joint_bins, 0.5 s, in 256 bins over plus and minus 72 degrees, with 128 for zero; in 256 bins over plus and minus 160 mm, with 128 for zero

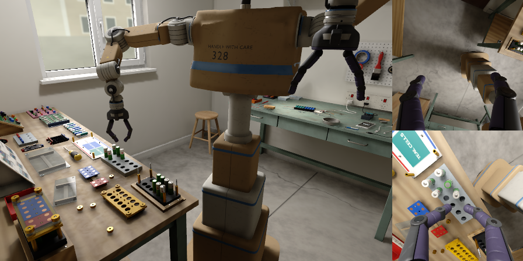R joints 75 79 -112 107 -54 -13 -9, 241 -480 925, 0 1 -100, -55 83 1, 23, tips 0 -20 146, 0 20 146. L joints 135 39 -116 108 -84 33 -118, 362 303 1243, 0 0 -100, 0 -100 0, 126, tips 0 75 146, 0 -74 147. Torso joints 667. Base. Camera 1022 275 1371, -84 -40 -36, -43 90 0

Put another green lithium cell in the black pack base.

116 129 124 112 146 134 121 46 128 128 128 128 128 128 128 128 128 128 128 128 128 255 128 128 128 128 128 128 128 128 128 128
